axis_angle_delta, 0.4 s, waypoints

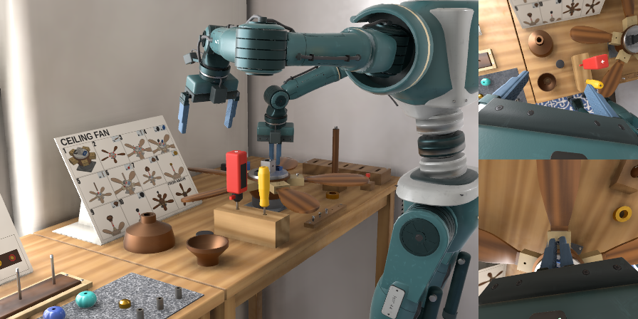R 549 -187 904, 12 -17 -98, -87 -50 -2, 8. L 446 297 1102, 31 -15 -94, -42 -91 0, 110. Base. Camera -422 1430 1358, 55 -80 -23, -83 -56 -1

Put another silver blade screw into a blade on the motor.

right position: -0.1 -0.1 -1.5; gripper: 0.0
left position: 0.0 0.0 0.0; gripper: 11.0
base: 0.0 0.0 0.0
